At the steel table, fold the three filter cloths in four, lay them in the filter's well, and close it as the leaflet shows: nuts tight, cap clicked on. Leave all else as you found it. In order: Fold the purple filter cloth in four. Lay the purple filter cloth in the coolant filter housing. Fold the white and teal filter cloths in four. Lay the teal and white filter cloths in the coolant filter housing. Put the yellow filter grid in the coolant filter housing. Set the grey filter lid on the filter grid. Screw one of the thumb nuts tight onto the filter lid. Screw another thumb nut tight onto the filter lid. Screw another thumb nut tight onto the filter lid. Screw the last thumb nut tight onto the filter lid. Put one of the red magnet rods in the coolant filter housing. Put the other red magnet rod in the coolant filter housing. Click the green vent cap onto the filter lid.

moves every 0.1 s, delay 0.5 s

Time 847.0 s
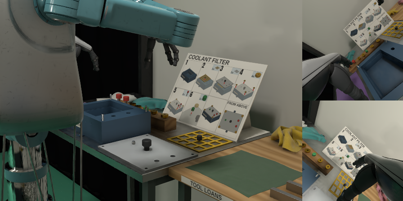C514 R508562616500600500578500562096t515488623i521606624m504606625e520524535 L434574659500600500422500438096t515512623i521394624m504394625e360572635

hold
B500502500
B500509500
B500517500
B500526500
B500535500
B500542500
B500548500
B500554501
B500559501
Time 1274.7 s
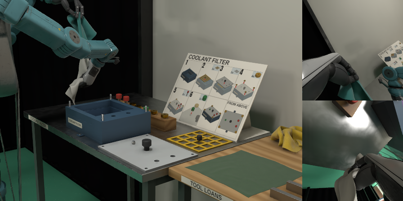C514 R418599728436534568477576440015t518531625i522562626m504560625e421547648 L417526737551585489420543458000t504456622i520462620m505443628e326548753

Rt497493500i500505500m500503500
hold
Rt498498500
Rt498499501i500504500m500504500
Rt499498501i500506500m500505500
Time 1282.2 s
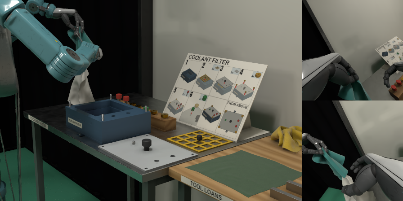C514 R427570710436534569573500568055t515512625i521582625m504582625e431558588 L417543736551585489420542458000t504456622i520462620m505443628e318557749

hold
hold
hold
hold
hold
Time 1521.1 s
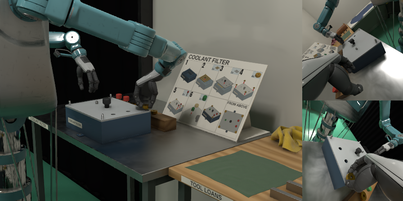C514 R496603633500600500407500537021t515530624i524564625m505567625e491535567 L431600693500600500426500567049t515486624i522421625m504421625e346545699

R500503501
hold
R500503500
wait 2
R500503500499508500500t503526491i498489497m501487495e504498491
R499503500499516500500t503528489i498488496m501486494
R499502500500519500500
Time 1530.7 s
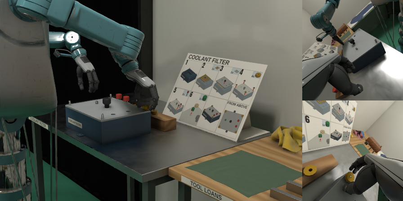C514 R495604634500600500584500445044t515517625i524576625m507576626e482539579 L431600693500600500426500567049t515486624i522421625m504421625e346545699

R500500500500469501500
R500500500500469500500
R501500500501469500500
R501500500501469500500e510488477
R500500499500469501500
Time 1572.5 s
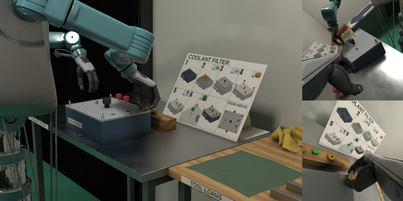C514 R495604636500600500599500511019t515530624i524561625m506567625e490540564 L431600694500600500426500567049t515486624i522421625m504421625e346545699

R501500500500516500500
R500500500500516500500t502526490i498491497m499484494
R500499499500516500500t501520493i499494498m500487495
R500499499500516500500t501521492m500486494
R500500500500516500500t501524491i498491497m500484494
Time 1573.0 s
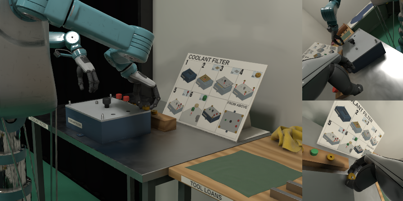C514 R495604635500600500600500509019t516530624i524561624m507567625e490539565 L431600693500600500426500567049t515486624i522421625m504421625e346545699

R500500500500516500500t502527489i498489496m499483493
R500500500500517500500t502529488m499482492e493500513
R500500500500517500500
R500499500500516500500
R499499500500515500500t502525490i498491497m499483493
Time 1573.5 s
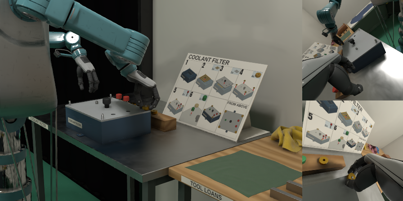C514 R496604636500600500597500478019t516530624i524561625m507567625e485542571 L431600693500600500426500567049t515486624i522421625m504421625e346545699

R499500500500510500500t502529488i498489496m498482492
hold
hold
R499499500500507500500t502528488
R500499499500513500500
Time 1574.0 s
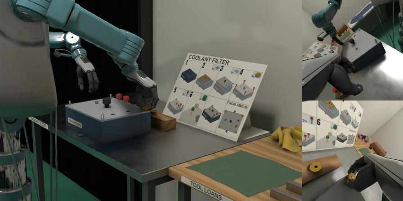C514 R496604636500600500586500449019t516531624i524561624m507567625e481543578 L431600693500600500426500567049t515486624i522421625m504421625e346545699

R500500499500516500500
R499499499500516500500
R499499500500516500500
R499500500500516500500
R499499500501517500500
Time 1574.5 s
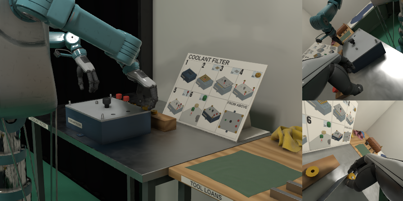C514 R496604636500600500580500440018t516531624i524561624m505567625e479543580 L431600693500600500426500567049t515486624i522421625m504421625e346545699

R499499500501517500500e493491512
R499500500500516500500
R499499500500516500500e493488514
R499499500500516500500
R499499501500515500500
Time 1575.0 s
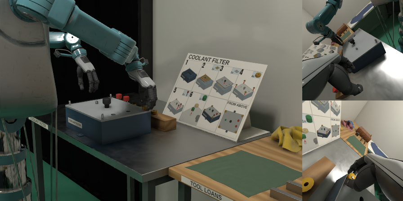C514 R497604635500600499557499418018t516531624i524561625m505567625e474543586 L431600693500600500426500567049t515486624i522421625m504421625e346545699

R499499501501509500500t500528489
R499499501501503500500
hold
hold
Rt499521492i498492497m500486494
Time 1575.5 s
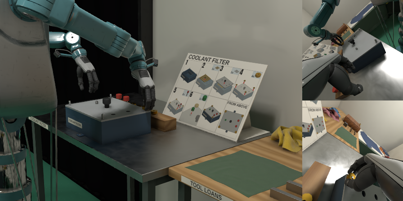C514 R497604635500600499529499404018t517531624i524561625m505567625e469538593 L431601693500600500426500567049t515486624i522421625m504421625e346545699

Rt500507498i499497499m500495498
Rt500499500i500501500m500501500
Rt500499500i500501500m500501500
Rt500498500i500501500m500502500
Rt500498500i500502500m500502500
Rt499493500i500506500m500505500
Rt499489500i500513500m501510500
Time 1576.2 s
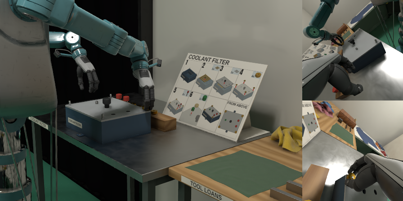C514 R497604635500600500521500402019t516531624i524562625m505567625e467537596 L431600693500600500426500567049t515486624i522421625m504421625e346545699

Ri499513500m501508500
Ri500507500m501504500
Rm501499500
R500500500m501497500
hold
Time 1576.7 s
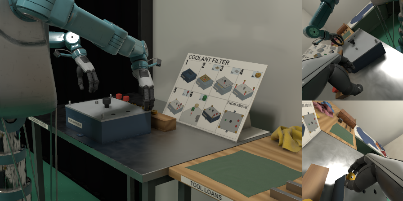C514 R497604635500600500521500402027t517527624i524566625m505571625e467537596 L431600693500600500426500567049t515486624i522421625m504421625e346545699

Rm500499500
Rt499500500
hold
R499500499
R497499497
R497499497500490500500
R499500499500477500500
R500501499500470500500
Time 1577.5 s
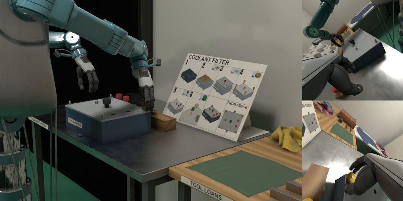C514 R497604635500600500521500402044t515517624i524577625m506576625e467537595 L431600693500600500426500567049t515486624i522421625m504421625e346545699

R500500500500469500500e519502479
R500500500500469500500
R500500500500468501500
R500500500500468501500
R500500500500469500500
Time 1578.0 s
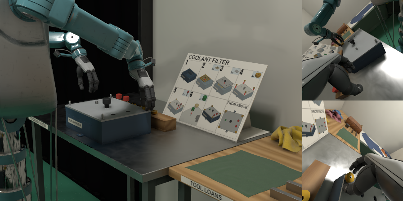C514 R496604634500600500537500407044t515517624i524577625m506576625e472540590 L431600693500600500426500567049t515486624i522421625m504421625e346545699

R500500500500469500500e517492481
R500500500500469500500
R500500500500469500500
R500500500500469500500
R500500500500469500500
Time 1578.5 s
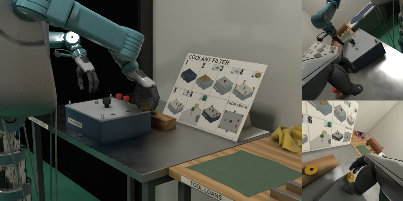C514 R496604634500600500582500443044t515517624i524577625m506576625e482540578 L431600693500600500426500567049t515486624i522421625m504421625e346545699

R500500500500469501500e513487478
R500500500500469501500
R501499500500469500500
R500501499500469500500
R500500500500469501500e509487479
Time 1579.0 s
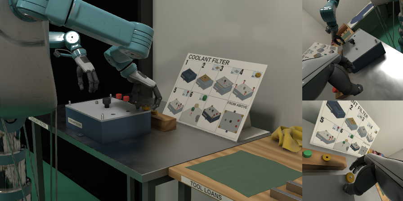C514 R496604634501600500600499498044t515517624i524577625m506576625e490536567 L431600693500600500426500567049t515486624i522421625m504421625e346545699

R500500500500469501500
R501499500501469500500
R500500500501469500500e506485487
R500500500500468501500
R500500500500468501500
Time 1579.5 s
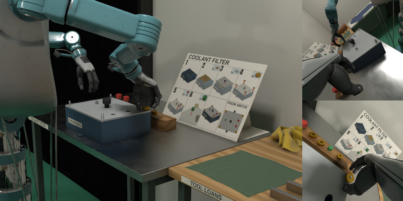C514 R496604634501600499581500558044t515517624i524577625m506576625e496531556 L431600693500600500426500567049t515486624i522421625m504421625e346545699

R500500500500469501500
R500500500500475500500
R501499501500481500500e500480513
R500500500500484500500
R500500500500486500500e499487512
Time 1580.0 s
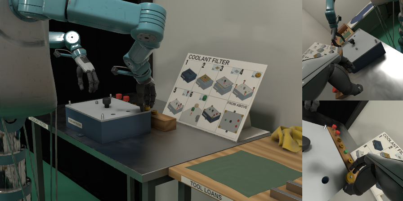C514 R496604634500600500536500593044t515517624i524577625m506576625e500523548 L431600693500600500426500567049t515486624i522421625m504421625e346545699

R501500500500486500500
R500500501500483500500
R499500500500480500500
R499500499500478500500
R500500499500474500500
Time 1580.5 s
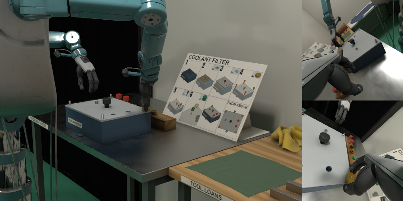C514 R496604634500600500496500600044t515517624i524577625m506576625e500511554 L431600693500600500426500567049t515486624i522421625m504421625e346545698

R500500500500470500500
R500500500500468500500
R500500500500468500500
R499500500500468500500
R499500500500472500500
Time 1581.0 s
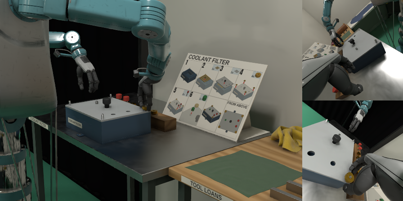C514 R496604634500600500467500594044t515517624i524577625m506576625e500520551 L431600693500600500426500567049t515486624i522421625m504421625e346545699

R500501498500484500500
R500501497
R500500497499499499500
R500500499
hold
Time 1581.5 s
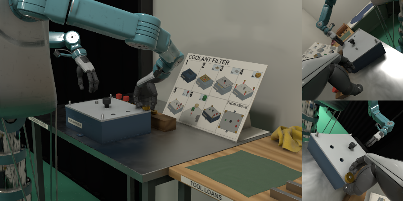C514 R496604634500600500418499557044t515517624i524577625m506576625e495529560 L431600693500600500426500567049t515486624i522421625m504421625e346545699

Rt500503500i500497500m500496500
Rt500504500i500496500m500495500
Rt500504500i500495500
Rt500503500i500496500m500495500
Rt500503500i500496500m500495500
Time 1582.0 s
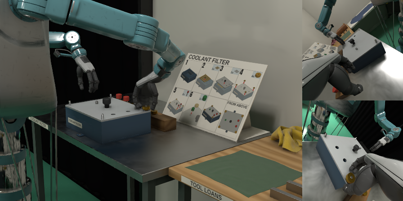C514 R495604633500600500413500549044t515517624i524577625m506576625e494530564 L431600693500600500426500567049t515486624i522421625m504421625e346545699

Rt500503500i500496500m500495500
Rt500503500i500496500m500495500
Rt500503500i500496500m500501500
Rt500503500i500496500m500501499
Rt500503500i500496500
